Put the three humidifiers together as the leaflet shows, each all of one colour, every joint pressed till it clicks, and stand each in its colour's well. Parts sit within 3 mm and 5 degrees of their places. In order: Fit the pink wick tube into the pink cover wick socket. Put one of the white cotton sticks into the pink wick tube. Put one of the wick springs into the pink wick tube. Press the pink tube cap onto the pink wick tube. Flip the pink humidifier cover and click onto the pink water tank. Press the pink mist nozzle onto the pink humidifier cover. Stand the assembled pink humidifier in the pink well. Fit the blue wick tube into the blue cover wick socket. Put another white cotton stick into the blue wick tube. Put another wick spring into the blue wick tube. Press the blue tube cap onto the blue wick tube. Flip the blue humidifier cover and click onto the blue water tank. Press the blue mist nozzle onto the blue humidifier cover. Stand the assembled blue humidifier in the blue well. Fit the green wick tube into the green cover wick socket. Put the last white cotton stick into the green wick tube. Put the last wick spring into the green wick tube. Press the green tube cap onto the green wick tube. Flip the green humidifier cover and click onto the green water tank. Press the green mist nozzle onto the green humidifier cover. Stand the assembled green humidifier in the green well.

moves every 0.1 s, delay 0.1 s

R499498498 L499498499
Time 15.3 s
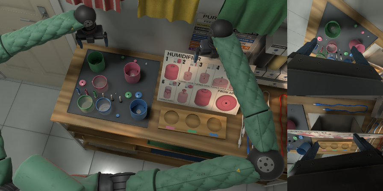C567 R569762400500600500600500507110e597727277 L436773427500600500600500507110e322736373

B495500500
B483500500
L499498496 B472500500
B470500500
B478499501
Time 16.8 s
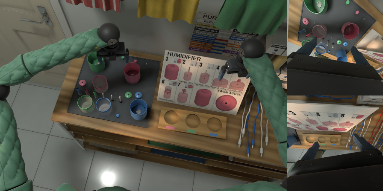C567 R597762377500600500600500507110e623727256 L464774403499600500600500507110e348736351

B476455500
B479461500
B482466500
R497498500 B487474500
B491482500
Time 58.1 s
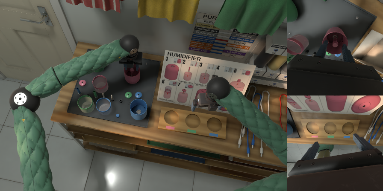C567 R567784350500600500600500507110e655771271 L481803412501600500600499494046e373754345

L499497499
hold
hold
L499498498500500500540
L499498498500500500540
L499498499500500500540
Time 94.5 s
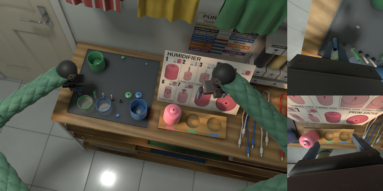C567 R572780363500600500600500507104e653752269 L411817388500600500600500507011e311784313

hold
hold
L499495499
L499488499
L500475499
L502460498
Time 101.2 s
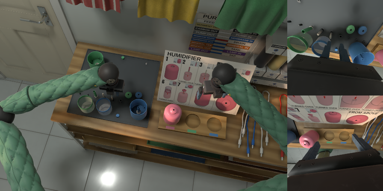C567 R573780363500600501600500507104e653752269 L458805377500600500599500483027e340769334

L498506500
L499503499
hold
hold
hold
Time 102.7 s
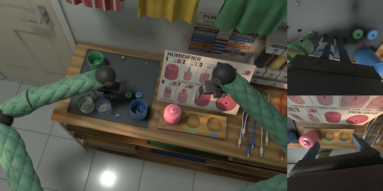C567 R572780363500600501600500507104e653752269 L455815379500600500598500481027e338775333

L499498499500500500473
hold
hold
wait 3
L499495499
L499489499
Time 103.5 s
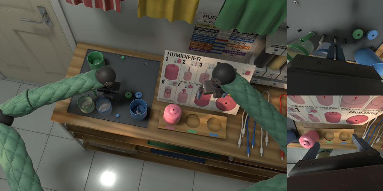C567 R572780363500600500600500507104e653752269 L455815379500600500598500481006e338775333

L500477499
L501462499
L507454495e512476504
L518455489
L530463482
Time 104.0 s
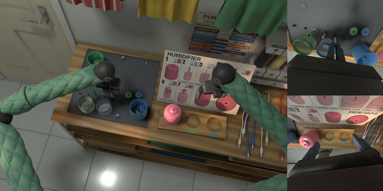C567 R572780363500600500600500507104e653752269 L455804379500600500598500482006e340768334

L538472478
L542479476
L544483475
L544486475
L541490476e538490512
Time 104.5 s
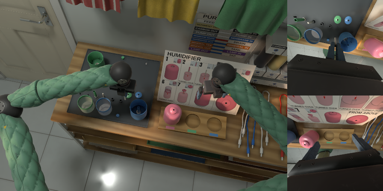C567 R573781363500600500600500507104e653752269 L476788368500600500598500481006e356758340

L533496480
L517502489
L505505495
L500504499
L499502499
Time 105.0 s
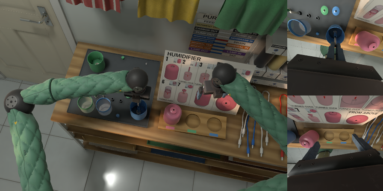C567 R572780363500600500600500507104e653752269 L490787360500600500598500481006e367756343

hold
hold
hold
hold
L499505499
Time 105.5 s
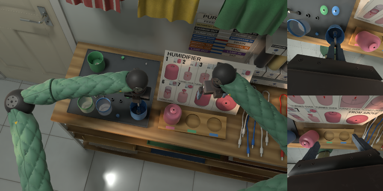C567 R573780363500600501600500507104e653752269 L490788360500600500598500481006e367756343

L499511498
L499511498
L499509499
L499513499
L499518499
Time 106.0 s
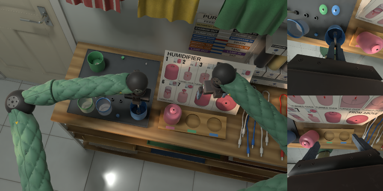C567 R572780363500600500600500507104e653752269 L490793360500600500598500481006e366759344

L499522499
L499524499
L499520499
L499514498
L499506498
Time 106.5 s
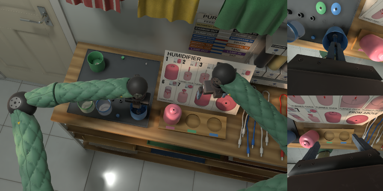C567 R572781363500600500600500507104e653752269 L490804360500600500598500481006e366765345

hold
hold
L500499499500500500515
hold
hold
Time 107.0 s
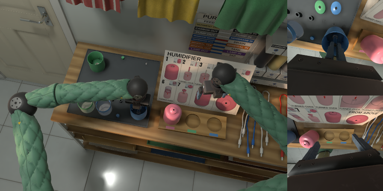C567 R572780363500600501600500507104e653752269 L490806360500600500598500481020e365766345

hold
L499496500
L500487506
L501479515500499500500e509489501
L503482532500498500500
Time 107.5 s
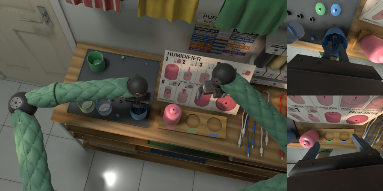C567 R572780363500600500600500507104e653752269 L490803362500600500598500481021e366766345

L506493547501498500500
L507505555501498500500
L507510556500497500500
L506514555500497500500
L507514553501497500500
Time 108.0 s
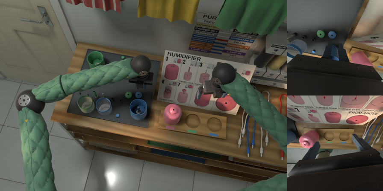C567 R573781363500600500600500507104e653752269 L494803387500600499599500486021e374765347

L507516554
L507516554502498500500
L506517554501497500500
L506517554501497500500
L507519553501497499500
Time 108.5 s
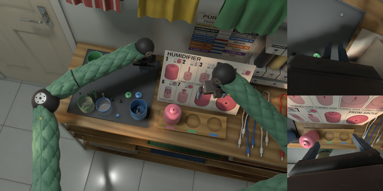C567 R573780363500600501600500507104e653752269 L497812416499600499600500491021e388769351

L507520548
L504518533502498500500
L501514516
L499507505
L499503500
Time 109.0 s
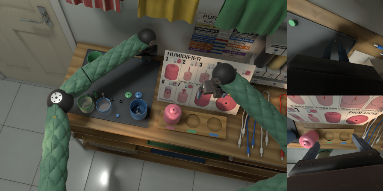C567 R572781363500600500600500507104e653752269 L500821434499600500600500494021e402774352

L500500499
hold
hold
hold
L499506499
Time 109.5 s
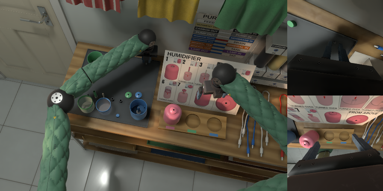C567 R573781363500600500600500507104e653752269 L500822434500600500600500494021e403775352

L499514499
L499514499
L499508499
L500503498
L500501498
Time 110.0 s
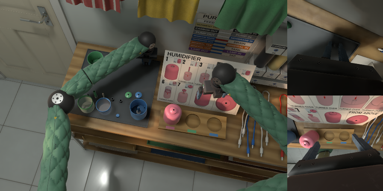C567 R572781363500600500600500507104e653752269 L500828434500600500600500494021e402778353

hold
hold
hold
L499498499500500500479
hold
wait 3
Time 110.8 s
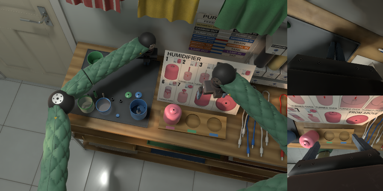C567 R572780363500600500600500507104e653752269 L500828434500600500600500494006e402778353

hold
L499495498
L499488498
L498478490
L496469476
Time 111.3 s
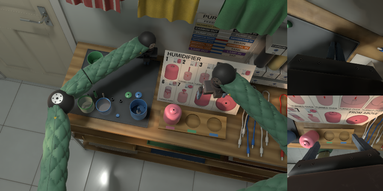C567 R572781363500600500600500507104e653752269 L500825434500600500600500494006e402777353

L494467462
L492470454
L492476451
L492479448e477491496
L493482447
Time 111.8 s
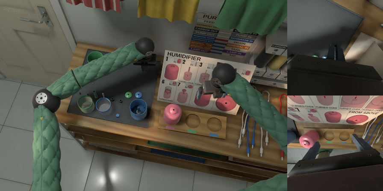C567 R572780363500600501600500507104e653752269 L497811413500600501600500494006e389770351

L492483446
L492484446
L492485447
L492485445
L492485444
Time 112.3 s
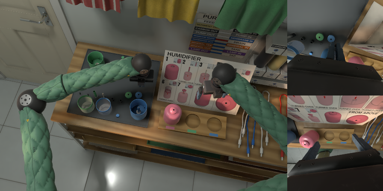C567 R572780363500600501600500507104e653752269 L493804386500600501600500494006e375765347

L492486446
L492489448e489496496
L493494457e491498497
L496501474e495502499
L498505488
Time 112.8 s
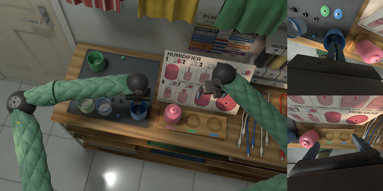C567 R572780363500600501600500507104e653752269 L490799363500600501600500494006e366761344

L499504496
L499501499
L499500499
hold
hold
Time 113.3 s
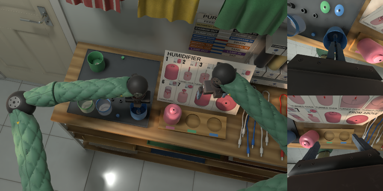C567 R572781363500600500600500507104e653752269 L490801360500600500600500494006e366762344

hold
L500504499
L500509499500500499500
L499509498
L499506499
L499504499
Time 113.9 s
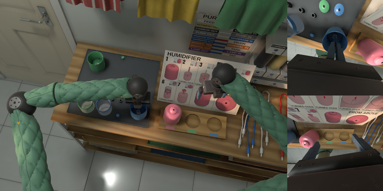C567 R572781363500600500600500507104e653752269 L490804360500600500600500494006e365764344

L500504499
hold
hold
hold
L499499499500500500528
hold
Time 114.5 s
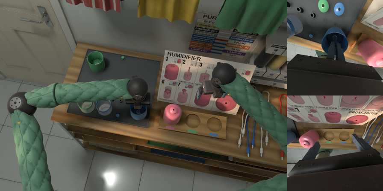C567 R572780363500600500600500507104e653752269 L490806360500600500600500494006e365765345

hold
L499498499
hold
hold
L495493498500499500500
L488483497500497500500
